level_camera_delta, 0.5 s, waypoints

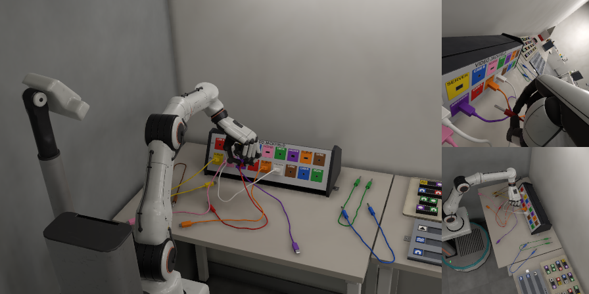R 5 1053 1690, -7 97 -23, 97 1 -26, 0, tips 24 52 155, 26 79 157, 9 63 91, -14 60 82, -31 59 74. Base. Camera 1178, -3 50 87, 100 7 0

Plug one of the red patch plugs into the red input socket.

R506516514496516497500t505524486i505479486m500500500r499500499l501500499 B500500500
